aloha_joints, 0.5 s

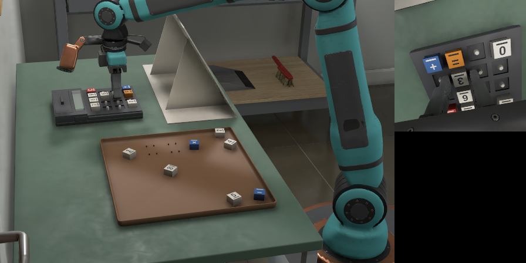R joints 26 10 97 0 72 -28, 681 -304 47, 0 0 -100, -4 100 0, 32. Base. Camera 821 1364 791, -19 -86 -46, -98 21 2
[0.457, 0.181, 1.697, 0.003, 1.261, -0.497, 0.29, 0.000, 0.000, 0.000]

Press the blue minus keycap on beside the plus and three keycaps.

[0.454, 0.174, 1.678, 0.003, 1.287, -0.494, 0.28, 0.000, 0.000, 0.000]
